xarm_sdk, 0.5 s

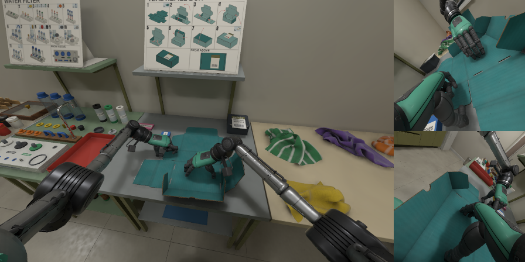R 459 19 15, 2 3 -100, 4 100 3, 96, tips 16 -11 122, 21 106 124, 4 106 125, -13 107 122, -28 103 103. L 571 186 3, 3 -20 -98, -13 97 -21, 28, tips 16 -17 107, 16 -77 107, 6 -43 74, -10 -41 66, -21 -39 60. Base. Head 4 38. Camera 98 7 561, 77 6 -63, 7 -100 0
right.set_servo_cartesian([459.4, 18.7, 15.1, 178.5, 1.0, 177.8])
right.set_gripper_position(850)
right.move_thumb(16.4, -10.7, 122.1)
right.move_index(21.0, 105.9, 124.0)
right.move_middle(4.1, 105.6, 125.1)
right.move_ring(-12.9, 107.0, 121.6)
right.move_little(-27.9, 103.3, 102.8)
left.set_servo_cartesian([571.4, 185.9, 3.1, -168.1, 0.2, -172.2])
left.set_gripper_position(246)
left.move_thumb(15.7, -17.3, 106.6)
left.move_index(16.2, -76.8, 107.3)
left.move_middle(6.4, -43.3, 74.1)
left.move_ring(-9.7, -40.5, 65.8)
left.move_little(-21.5, -38.6, 60.0)
base.move(0.0, 0.0, 0.0)
head.move(4.1, 37.6)

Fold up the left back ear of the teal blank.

right.set_servo_cartesian([457.4, 16.7, 0.5, 179.5, 0.2, 178.3])
right.move_thumb(13.4, -7.7, 122.1)
right.move_index(20.3, 105.7, 124.2)
right.move_middle(5.0, 110.5, 126.1)
right.move_ring(-12.9, 106.4, 121.6)
right.move_little(-28.0, 104.9, 102.4)
left.set_servo_cartesian([572.2, 175.7, 21.6, -167.8, -0.1, -172.0])
left.set_gripper_position(228)
left.move_thumb(16.8, -18.5, 105.3)
left.move_middle(6.4, -43.1, 74.0)
left.move_ring(-9.7, -40.4, 65.8)
left.move_little(-21.2, -38.6, 60.0)
